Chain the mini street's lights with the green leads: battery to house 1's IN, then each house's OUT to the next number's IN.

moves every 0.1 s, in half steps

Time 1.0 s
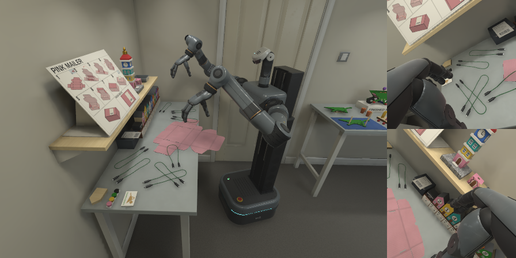C531 R483588574500600500403500476096t517487622i529606624m506607625r482607621e538596641 L505606456499600500597501523096t517513622i529394623m506393625r482393621e591611421

hold
R500496500 L500496500
R500488500e500488500 L500488500e500488500
R500478500e500476502 L500476500e500476500
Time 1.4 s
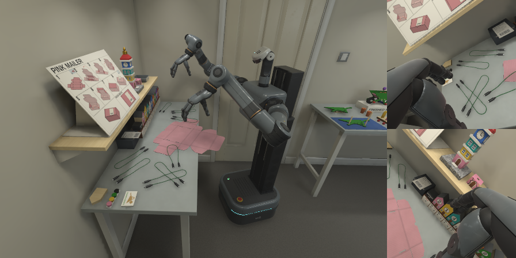C531 R483587574500600500403500476096t517487622i529606624m506607625r482607621e538595640 L505604455499600500597501523096t517513622i529394623m506393625r482393621e591610421

R502466500e500464502 L502466500e502464500
R502456500e500456500 L502458502e502456500
R502448500e500452498 L500448500e498452500
R500444500e498450494 L500442500e494450502
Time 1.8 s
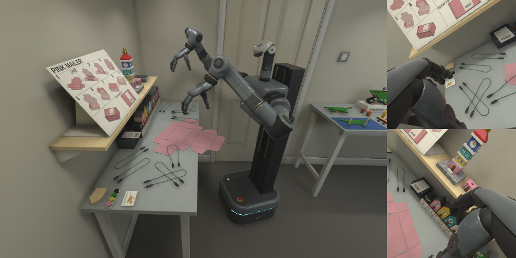C531 R483577574500600500403500476096t517487622i529606624m506607625r482607621e538586640 L505594455499600500597501523096t517513622i529394623m506393625r482393621e591601421

R500450500e498454496 L500450500e496454502
R500456500e500458500 L500458500e500458500
R500458500e500458500 L500458500e500458500
R500456500e500458500 L500456500e500458500
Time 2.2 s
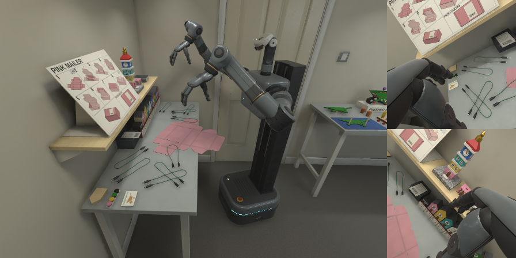C531 R483567574500600500403500476096t517487622i529606624m506607625r482607621e538577640 L505584456499600500597501523096t517513622i529394623m506393625r482393621e590592421

R500460500e500460502 L500460500e500460500
R500458500e500456500 L500456500e500456500
R500460500e502458502 L500458500e502458500
R502458500e500460500 L502460500e500460500
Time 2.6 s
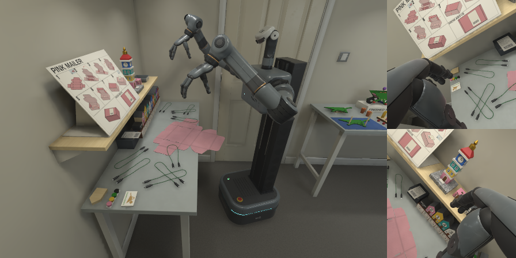C531 R483558574500600500403500476096t517487622i529606624m506607625r482607621e538567640 L505575456499600500597501523096t517513622i529394623m506393625r482393621e590583421

R502460500e500460500 L502460500e502460500
R500460500e500460500 L500460500e500460500
R500460500e500460500 L500460500e500460500
R500462500e500462500 L500462500e500460500
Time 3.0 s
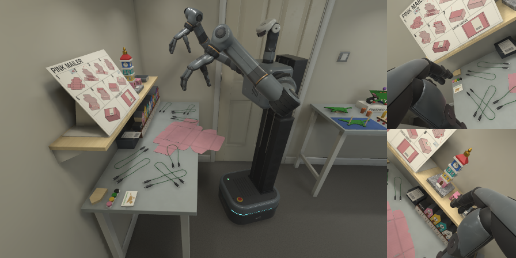C531 R483549574500600500403500476096t517487622i529606624m506607625r482607621e538559640 L505566456499600500597501523096t517513622i529394623m506393625r482393621e590574421

R500462500e500462500 L500462500e500462500
R500462500e500462500 L500462500e500462500
R500466500e502464504 L500466500e502464500
R500478500e502470506 L502478500e506470498
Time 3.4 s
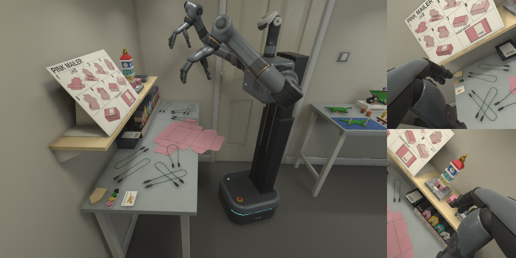C531 R483542574500600500403500476096t517487622i529606624m506607625r482607621e538551640 L505559456499600500597501523096t517513622i529394623m506393625r482393621e591566421

R500488502 L500488500e506480498
L500496500e500496500
R500500500 Le500500500
hold
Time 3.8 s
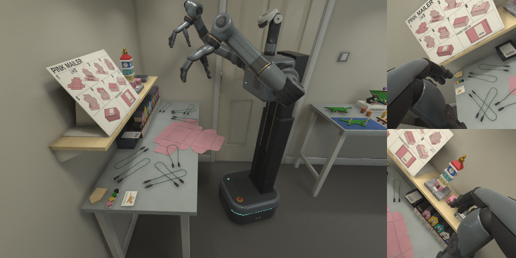C531 R483541574500600500403500476096t517487622i529606624m506607625r482607621e538549641 L505558456499600500597501523096t517513622i529394623m506393625r482393621e591564421

hold
hold
Rm500497500
Rm500480498r501487501
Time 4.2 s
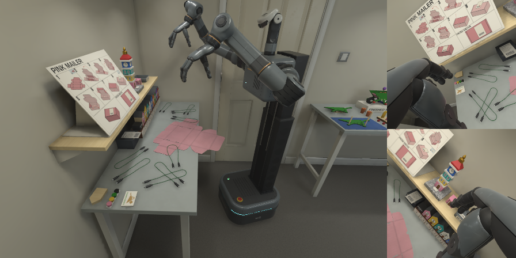C531 R483541574500600500403500476096t517487622i529606623m506605625r482606621e538549641 L505558456499600500597501523096t517513622i529394623m506393625r482393621e591563420

Rm500453484r503461495
Ri500499500m500445461r505440469
Rm500461456r504450452
Rm500485468r501476454
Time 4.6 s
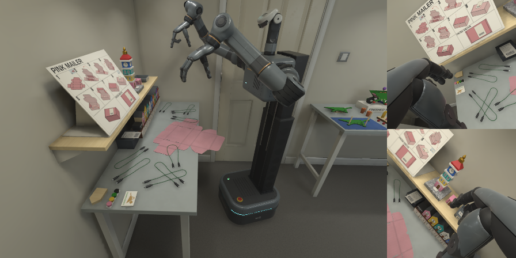C531 R483541574500600500403500476071t517487622i529605624m506545583r487542583e538549641 L505558455499600500597501523096t517513622i529394623m506393625r482393621e591563420

hold
hold
Rr500500497
Rr500500499
R502500496498500500500
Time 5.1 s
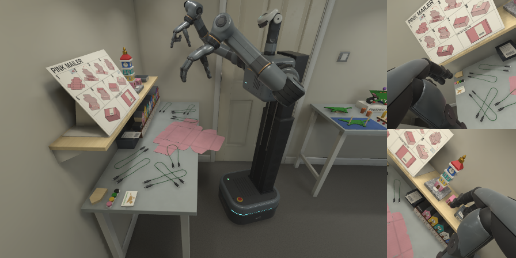C531 R483541574500600500403500476071t517487622i529605624m506544575r487540567e538549641 L505558455499600500597501523096t517513622i529394623m506393625r482393621e591563420

R502502490494500500500
R501504482490498500500e502502504
R501504476486498498500e504502506
R505506470482498497500e504504506
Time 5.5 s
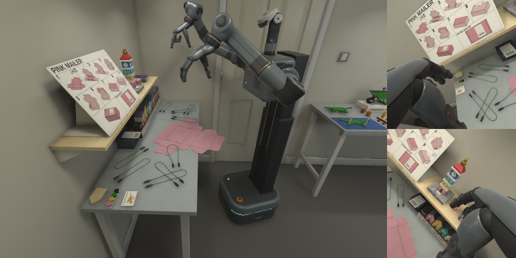C531 R483542570501600494403499475071t517487622i529605624m506544575r487540567e538549641 L505558456499600500597501523096t517513622i529394623m506393625r482393621e592563420

R507506464476498497500e504506506
R508504456472498495500e504508508
R512504452468498493500e504508508
R516504445464498489500e506508510
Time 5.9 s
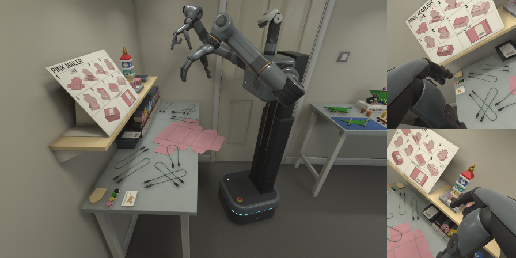C531 R485543560505596474403498474071t517487622i529605624m506544575r487540567e539551643 L505558456499600500597501523096t517513622i529394623m506393625r482393621e592563420

R518500443459500485500e508510512
R522496441453500482500e508512512
R524490441449502478500e510512514
R526484441445504472500e510512514
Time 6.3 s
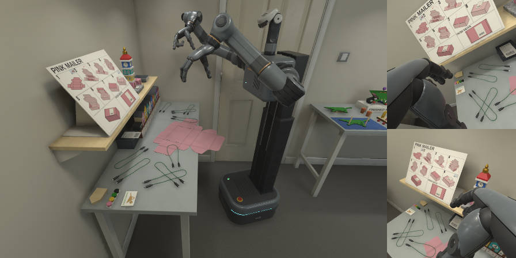C531 R490542546516581444403502475071t517487622i529605624m506544575r487540567e541553645 L505558455499600500597501523096t517513622i529394623m506393625r482393621e591563420

R526476443441506464500e513512516
R524468449436508458500e512510514
R517462457434512450500e512512514
R509454466432514442500e515514517
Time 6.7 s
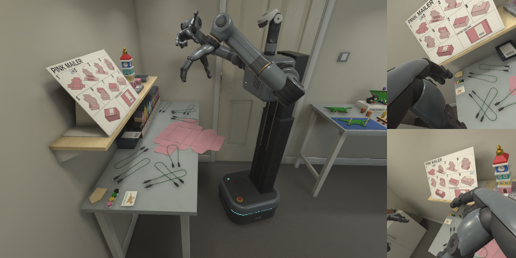C531 R495534534530541414405520476071t517487622i529605624m506544575r487540567e543555648 L505558455499600500597501523096t517513622i529394623m506393625r482393621e591563420

R497450478428516434500e515514516
R484448491425520425500e515514516
R468450505421522411500e515516516
R457458520418522401500
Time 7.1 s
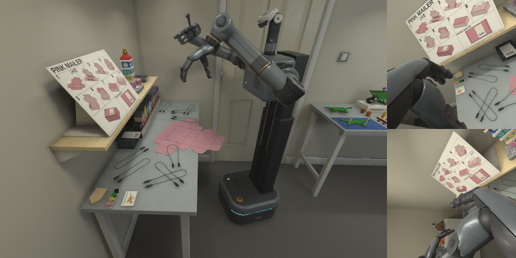C531 R492520531520473406423555468071t517487622i529605624m506544575r487540567e546558651 L505558456499600500597501523096t517513622i529394623m506393625r482393621e592563420

R449472530420520397500
R449486534422514395500
R453500534424510397500
R459512533426504399500
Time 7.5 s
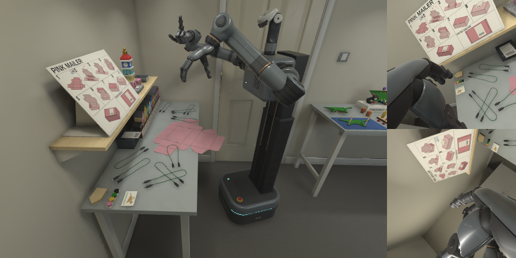C531 R479515539468429437470571436071t517487622i529605624m506544575r487540567e548562653 L505558456499600500597501523096t517513622i529394623m506393625r482393621e592563420

R465522531426500401500
R471532527426498401500e502530504
R477540525427498403500e504522504
R483546523425496403500e502524502
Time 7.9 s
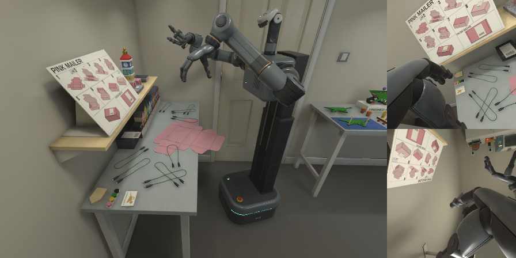C531 R471522547419448472512532406071t517487622i529605624m506544575r487540567e549568654 L505558455499600500597501523096t517513622i529394623m506393625r482393621e591563420

R487554520425498407500e504526502
R487564518427500407500e504524502 Le498502500
R489574518427504407500e506522504
R491584518427510409500e506524502
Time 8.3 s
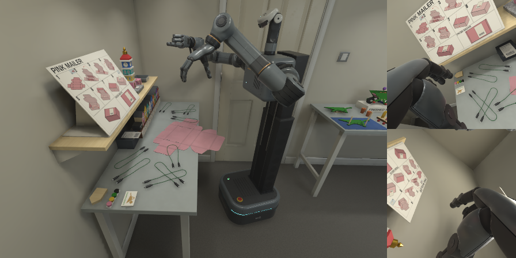C531 R467537551401503487512467406071t517487622i529605624m506544575r487540567e550573654 L505558455499600500597501524096t517513622i529394623m506393625r482393621e591564421

R491590518429516410500e506520502
R493598520431522414500e506518502
R497606524433530416500e506516502
R499610528437536420500e508514504
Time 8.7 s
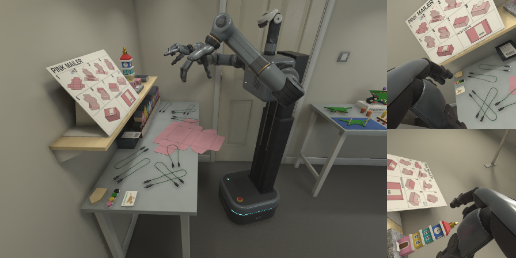C531 R466560556419557486463432436071t517487622i529605624m506544575r487540567e552577655 L505558455499600500597501523096t517513622i529394623m506393625r482393621e591564421

R503612532441542426500e510510506
R507612536446548432500e508510504
R511610540450554436500e506508502
R517608541456558442500e506508504
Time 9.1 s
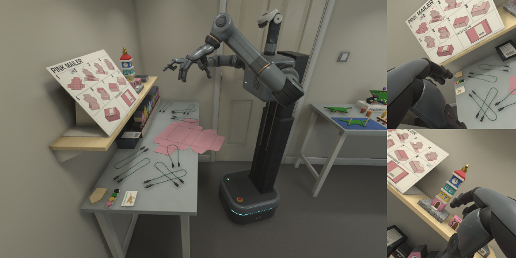C531 R469585563451584478416447485071t517487622i529605624m506544575r487540567e554580656 L505558456499600500597501523096t517513622i529394623m506393625r482393621e591564421

R524604545462560447500e504508500
R528598549468562455500e504508500
R530590551473562461500e506506502
R536586551477562465500e504506500
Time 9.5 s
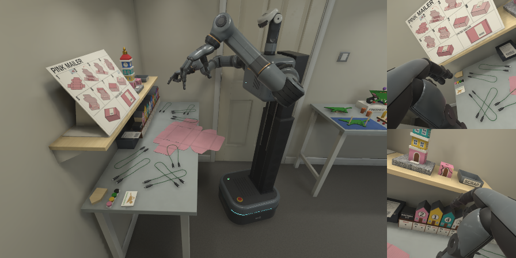C531 R475607573471592472409482536071t517487622i529605624m506544575r487540567e556582657 L505558455499600500597501523096t517513622i529394623m506393625r482393621e591564421

R538576551483562471500e504508502
R540568551487560476500e504506502
R540558549491556480500e504506502
R542552549495552484500e504506500
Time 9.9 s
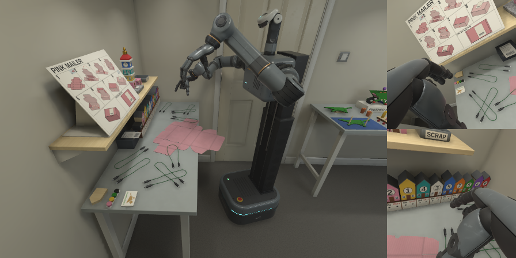C531 R484622584476593473432503573071t517487622i529605624m506544575r487540567e557583658 L505558455499600500597501523096t517513622i529394623m506393625r482393621e591564421

R540544545500548488500e502506500
R537538541502544490500e502506500
R535532539502540492500e502506498
R533526535504536494500e502504500
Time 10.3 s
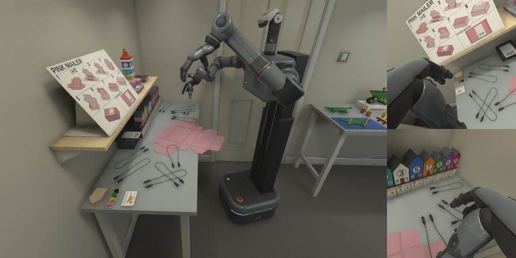C531 R492631593476595481460508591071t517487622i529605624m506544575r487540567e559584658 L505558456499600500597501523096t517513622i529394623m506393625r482393621e591564421

R531520531504532496500e502504500
R527516527504528498500e502504500
R523514523506522498500e500502500
R519510517506518498500
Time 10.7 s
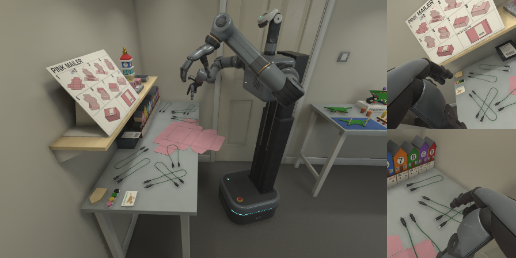C531 R497635599475596488479506598071t517487622i529605624m506544575r487540567e559584658 L505558455499600500597501523096t517513622i529394623m506393625r482393621e591564421

R514506513504514500500
R510504510502508500500
R504502506502504500500
hold
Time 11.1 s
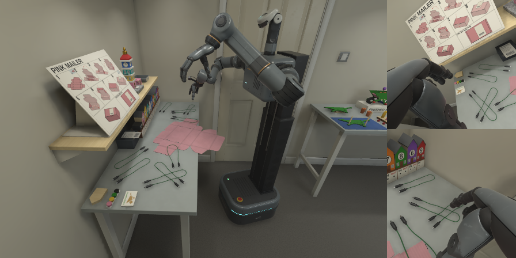C531 R500636602474596493488504599071t517487622i529605624m506544575r487540567e559585658 L505558455499600500597501523096t517513622i529394623m506393625r482393621e591564421

hold
hold
B500500503
R502500500 B500500511
B500500522
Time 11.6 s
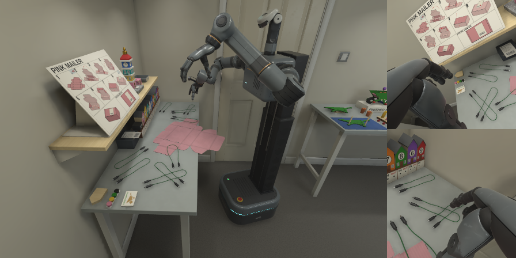C531 R500636602474596494487503599071t517487622i529605624m506544575r487540567e558585657 L505558455499600500597501524096t517513622i529394623m506393625r482393621e592564420

R500500498 L502500498 B500500535
R500498496 B500500545
R500498494 L502500494 B500500554
L502500496 B500500560
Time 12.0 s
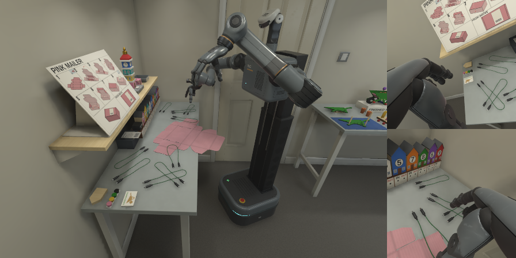C531 R494636585476596490475503597071t517487622i529605624m506544575r487540567e545586648 L518558440499600500593501536096t517513622i529394623m506393625r482393621e608564417

B500500567
B500500573
B500500577
L502500499 B500500580
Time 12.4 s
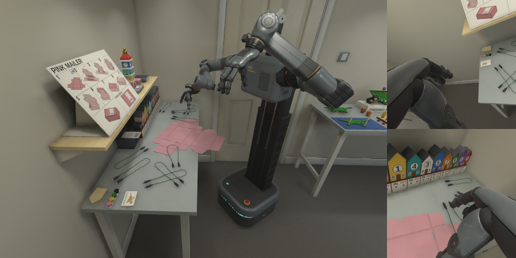C531 R489636556478596485455503589071t517487622i529605624m506544575r487540567e525586628 L543558420499600500584501555096t517513622i529394623m506393625r482393621e636564416

B500500581
R501500498 B500500581
B500500579
B500500575
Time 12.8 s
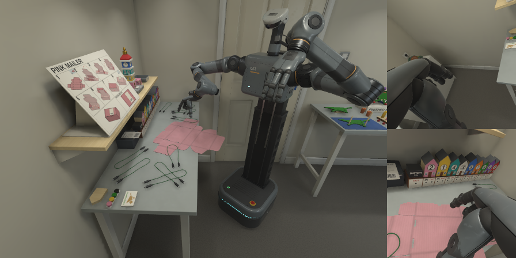C531 R491636523482596481435503576071t517487622i529605624m506544575r487540567e509586602 L576558403499600500568501573096t517513622i529394623m506393625r482393621e667564422

B500500569
B500500563
R500500503 B500500554
B500500545
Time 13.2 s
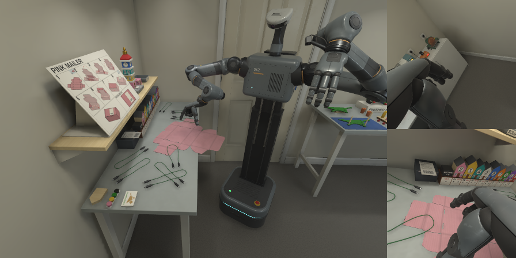C531 R498636497486596478422503562071t517487622i529605624m506544575r487540567e500586579 L604558396499600499553501585096t517513622i529394623m506393625r482393621e690564432

B500500536
R497500503 L496500501 B500500526
L496500501 B500500515
R497500503 L496500501 B501500504
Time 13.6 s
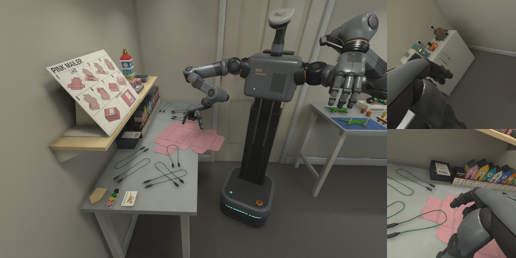C531 R502636487488596477417503555071t517487622i529605624m506544575r487540567e498586568 L617558395499600499546501589096t517513622i529394623m506393625r482393621e699564438

B508500497
R499500501 B518500493
B528500490
R496504493501500499500 B537500488
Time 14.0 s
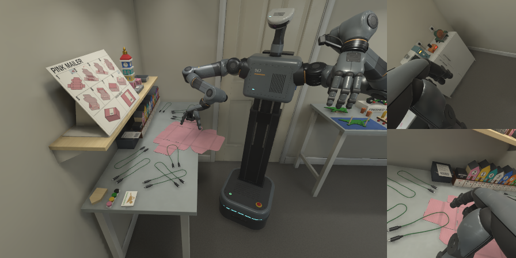C531 R499636484488596476417503556071t517487622i529605624m506544575r487540567e495585565 L612557391499600499547502588096t517513622i529394623m506393625r482393621e694564431

R496504493 B546499486
B554499483
B560499482
B564499482
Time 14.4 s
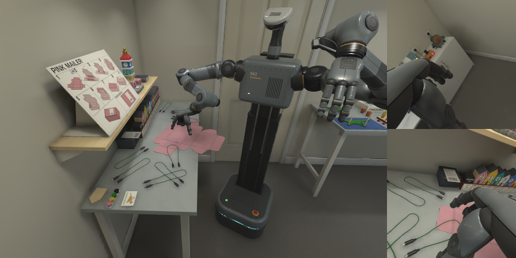C531 R485636470487596477420504560071t517487622i529605624m506544575r487540567e486585551 L593558371499600499551501586096t517513622i529394623m506393625r482393621e678564408

B566499480
R500500500 L499500499 B568499479
B567499480
B566499481
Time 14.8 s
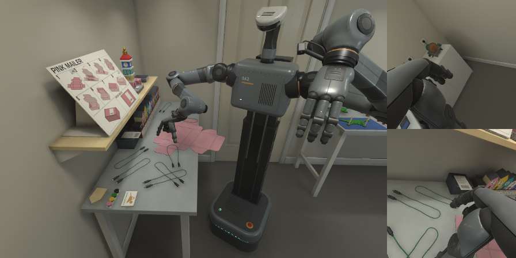C531 R467636453486597478424503565071t517487622i529605624m506544575r487540567e473585534 L569558347499600500556501583096t517513622i529394623m506393625r482393621e656564380

B562499481
B556499483
B549499485
R503498502 B541499489
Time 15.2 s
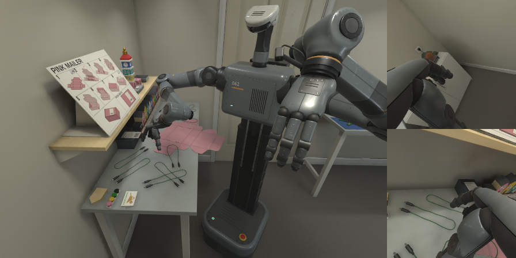C531 R450637439485597479428504569071t517487622i529605624m506544575r487540567e461585521 L546558329499600500560501580096t517513622i529394623m506393625r482393621e635564357

B532499491
B522500495
B512500498
hold
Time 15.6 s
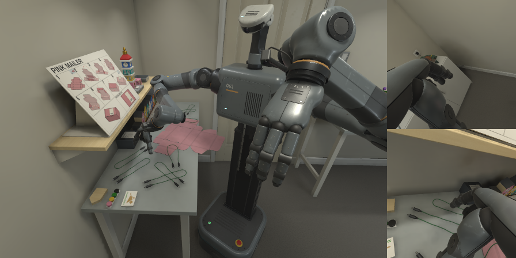C531 R443637434485597479429504570071t517487622i529605624m506544575r487540567e455586515 L537558321500600500562500579096t517513622i529394623m506393625r482393621e627564348

hold
hold
hold
hold
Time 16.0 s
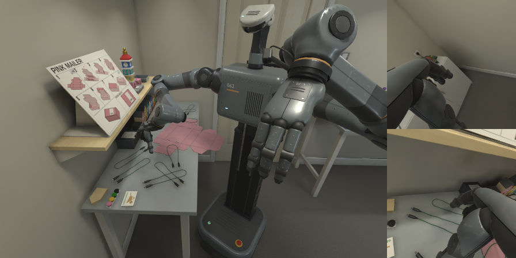C531 R444636434484596479429504570071t517487622i529605624m506544575r487540567e455586515 L538558322499600499562501579096t517513622i529394623m506393625r482393621e627564348

hold
hold
hold
R504514501t500503501i499492502
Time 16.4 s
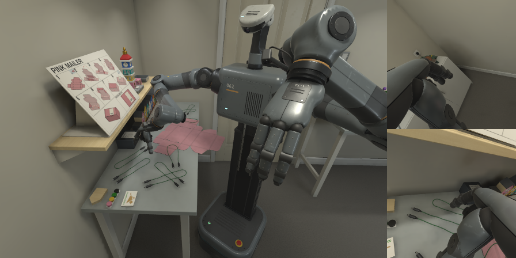C531 R443636434484597479429504570071t517487622i529605624m506544575r487540567e455586515 L538558322499600499562501579096t517513622i529394623m506393625r482393621e627564348

R508532499t500508502i499487502
R510560497500498500500t500512501i499485498
R510580500t500510501i499489495
R507594500t500510498i500490489
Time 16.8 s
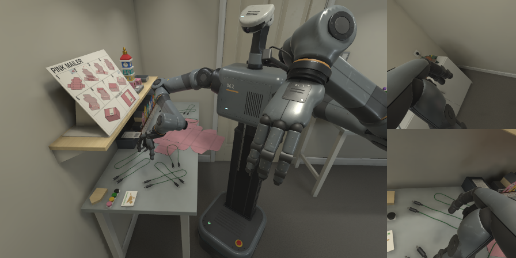C531 R445648434485597479428504570051t517499624i527588623m506544575r487540567e456591514 L537558322499600499562501579096t517513622i529394623m506393625r482393621e627564348

R504596501t500511491i499489486e511538491
R502586501t500512486i499489490e510532490
R500570500t500511486i499490495e509526492
R502548501t500510492i499491499
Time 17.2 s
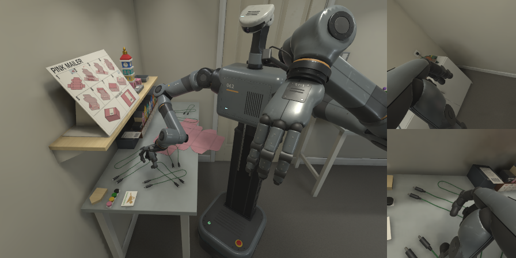C531 R446666434485597479429504570029t517513611i526574609m506544575r487540567e459599512 L537558322499600499562501579096t517513622i529394623m506393625r482393621e627564348

R502526501t500510497i500495500
Rt500506499i500496500
R500502500
Rt500501500
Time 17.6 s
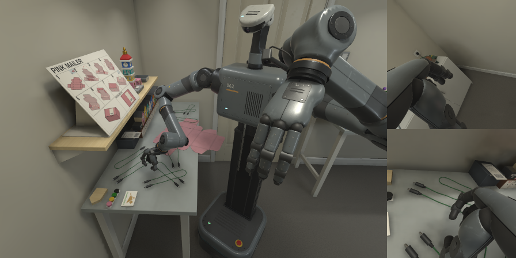C531 R446670434485597479429504570017t517522608i526567609m506544575r487540567e459600511 L538558322499600499562501579096t517513622i529394623m506393625r482393621e627564348

Rt500502500
Rt500503500
Rt500501499i500497499
R502504501t500501500i500500499
R504512501t500501500i500501500
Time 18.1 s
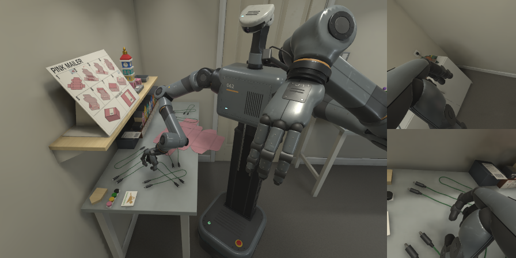C531 R446671434485597479429504570014t518525608i526566608m506544575r487540567e459601511 L538558322499600499562501579096t517513622i529394623m506393625r482393621e627564348

R510522500500502500500
R513528499500504500500
R513532499500506500500
R513532499
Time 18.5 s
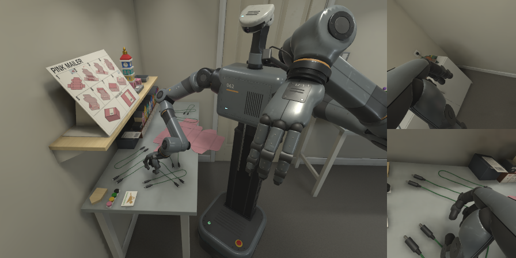C531 R448677434484597479431504572013t518526608i526567609m506544575r487540567e461605510 L538558322499600499562501579096t517513622i529394623m506393625r482393621e627564348

R510524500502502501500
R509516502500502500500
R503508502
hold
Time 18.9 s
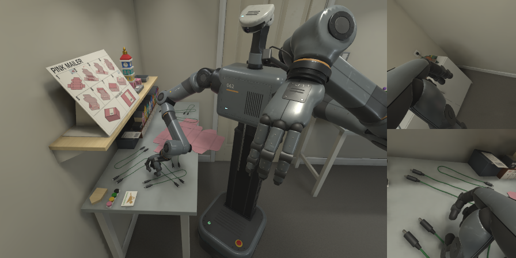C531 R450680434484597480431504573013t518526608i526567609m506544575r487540567e462607509 L538558322499600499562501579096t517513622i529394623m506393625r482393621e627564348

R500500500
hold
R500500497
R495504494
R490512490
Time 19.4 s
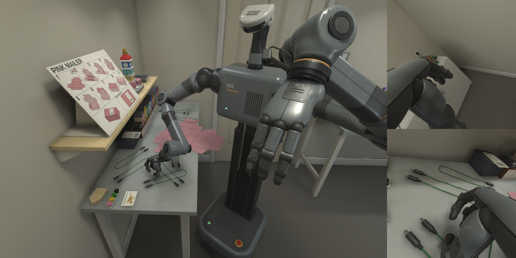C531 R449681433484597480431504573013t518526608i526567609m506544575r487540567e462608509 L538558322499600499562501579096t517513622i529394623m506393625r482393621e627564348

R482520484
R474526478500502500500e497510473
R474528478e498510472
R479528482
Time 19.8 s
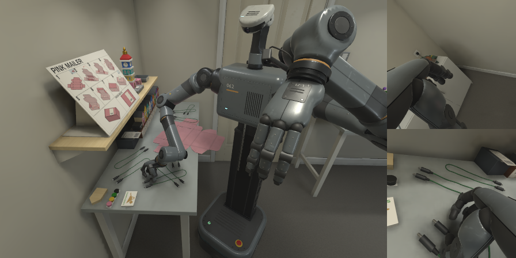C531 R444686429484597480432504573013t518526608i526567609m506544575r487540567e462610504 L537558322499600499562501579096t517513622i529394623m506393625r482393621e627564348

R488524489
R497520498e511518495
R500514500e514520501
R502510501e513516502
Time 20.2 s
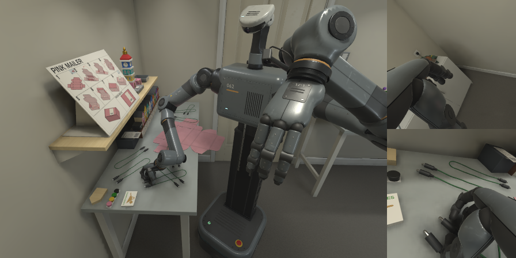C531 R443690427484596479432504573013t518526607i526567609m506544575r487540567e464613503 L538558322499600499562501579096t517513622i529394623m506393625r482393621e627564348

hold
R499508502502500501500
Rt499500501i500499500
hold
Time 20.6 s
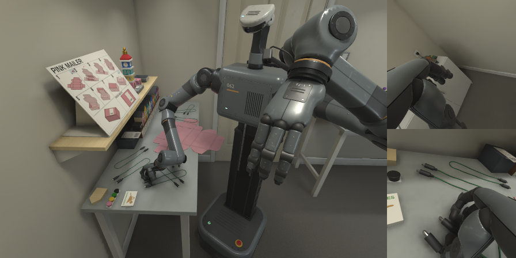C531 R443690427483596479432504573013t518526607i526566609m506544575r487540567e465614503 L538558322499600499562501579096t517513622i529394623m506393625r482393621e627564348

hold
R500506500
R500504500t500502501i500498500
Rt500504500i500495500
hold
